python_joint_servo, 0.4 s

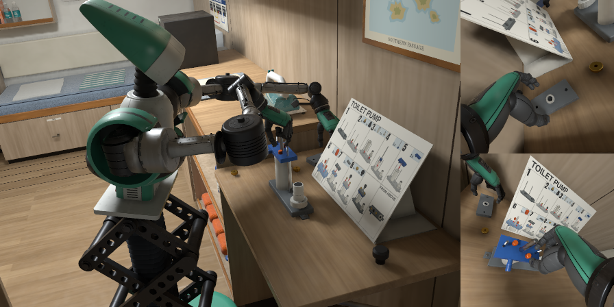R joints 103 10 -85 110 59 -96 95, 419 109 994, 0 3 -100, 100 4 0, 11, tips 15 29 124, 15 65 125, 6 44 68, -10 41 60, -22 40 54. L joints 77 57 -72 61 113 -66 -64, 593 367 848, -1 -1 -100, -53 85 0, 72, tips 15 -4 124, 23 -91 125, 6 -92 125, -10 -40 66, -21 -39 59. Torso joints 222. Base. Camera 434 -1132 1550, -13 90 -42, 99 9 -10
right.servo_j([1.801, 0.176, -1.486, 1.923, 1.027, -1.683, 1.661])
right.gripper.move(0.011)
right.move_thumb(0.015, 0.029, 0.124)
right.move_index(0.015, 0.065, 0.125)
right.move_middle(0.006, 0.044, 0.068)
right.move_ring(-0.010, 0.041, 0.060)
right.move_little(-0.022, 0.040, 0.054)
left.servo_j([1.346, 0.999, -1.252, 1.071, 1.979, -1.151, -1.120])
left.gripper.move(0.072)
left.move_thumb(0.015, -0.004, 0.124)
left.move_index(0.023, -0.091, 0.125)
left.move_middle(0.006, -0.092, 0.125)
left.move_ring(-0.010, -0.040, 0.066)
left.move_little(-0.021, -0.039, 0.059)
torso.move(0.222)
base.move(0.000, 0.000, 0.000)

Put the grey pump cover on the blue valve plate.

right.servo_j([1.815, 0.436, -1.403, 2.042, 1.107, -1.560, 1.344])
right.gripper.move(0.010)
right.move_middle(0.006, 0.042, 0.072)
right.move_ring(-0.010, 0.039, 0.064)
right.move_little(-0.022, 0.039, 0.059)
left.servo_j([1.352, 0.964, -1.248, 1.003, 1.973, -1.161, -1.152])
left.gripper.move(0.074)
left.move_thumb(0.015, -0.002, 0.124)
left.move_ring(-0.010, -0.040, 0.065)
left.move_little(-0.021, -0.040, 0.059)
